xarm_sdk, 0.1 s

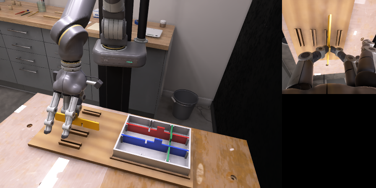R 575 -99 975, 11 -3 -99, 96 -26 12, 0, tips 0 -12 175, 30 108 170, 0 10 177, -30 107 171. Camera 1107 81 1455, -81 8 -58, 3 100 9
arm.set_servo_cartesian([575.3, -99.4, 975.1, 173.3, 0.1, 75.0])
arm.set_gripper_position(0)
arm.move_thumb(0.0, -11.6, 174.7)
arm.move_index(30.3, 108.4, 170.0)
arm.move_middle(0.0, 9.6, 177.0)
arm.move_ring(-30.3, 106.6, 170.6)

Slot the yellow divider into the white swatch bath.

arm.set_servo_cartesian([576.4, -87.4, 1005.0, 173.9, -0.2, 71.0])
arm.move_thumb(0.0, 13.4, 161.7)
arm.move_index(30.3, 106.3, 171.0)
arm.move_middle(0.0, -27.8, 152.6)
arm.move_ring(-30.3, 99.6, 174.6)
